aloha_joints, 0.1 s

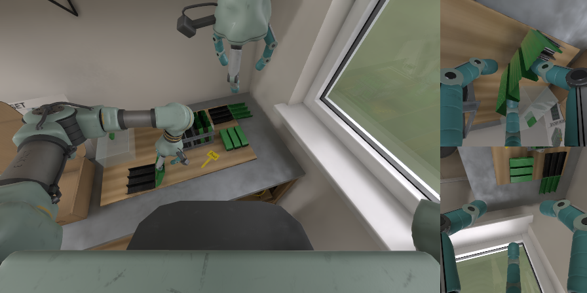R joints 129 18 -95 103 148 -112 135, 445 -43 488, 28 -8 -96, 93 -24 29, 75, tips 0 -46 147, 39 22 147, -39 23 147. L joints 76 32 -96 107 124 -133 109, 426 220 123, -11 40 -91, -95 23 22, 49, tips 0 32 147, 27 -15 146, -28 -18 147. Torso joints 473. Base. Head 0 54. Camera 101 -1 679, 58 0 -81, 0 -100 0
[1.319, 0.557, -1.677, 1.859, 2.160, -2.320, 1.906, 0.34, 0.000, 0.032, 0.147, 0.027, -0.015, 0.146, -0.028, -0.018, 0.147, 2.260, 0.306, -1.657, 1.801, 2.580, -1.950, 2.352, 0.53, 0.000, -0.046, 0.147, 0.039, 0.022, 0.147, -0.039, 0.023, 0.147, 0.473, 0.000, 0.000, 0.000, 0.002, 0.943]

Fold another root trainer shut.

[1.061, 0.953, -1.233, 2.069, 1.945, -1.996, 1.439, 0.33, 0.000, 0.031, 0.147, 0.028, -0.016, 0.146, -0.027, -0.017, 0.146, 2.259, 0.308, -1.658, 1.801, 2.580, -1.951, 2.351, 0.53, 0.000, -0.046, 0.147, 0.039, 0.022, 0.147, -0.040, 0.022, 0.147, 0.473, 0.000, 0.000, 0.000, 0.001, 0.942]
